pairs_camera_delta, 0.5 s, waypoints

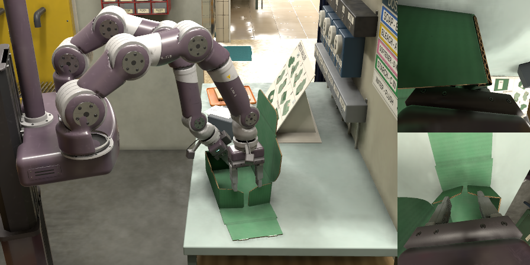R 140 149 1550, 6 89 45, -97 15 -18, 63. L 113 93 1786, 57 60 56, -16 -59 79, 30. Base. Camera 909, -3 -90 -44

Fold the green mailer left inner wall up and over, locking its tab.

R: position x=-5 y=-16 z=+0 rotation rx=+0.1 ry=+1.0 rz=+0.6 grip=-7 | L: position x=-1 y=+9 z=+4 rotation rx=+1.2 ry=+0.2 rz=-0.9 grip=-1 | base forward=+0 left=+0 turn_left=+0.0
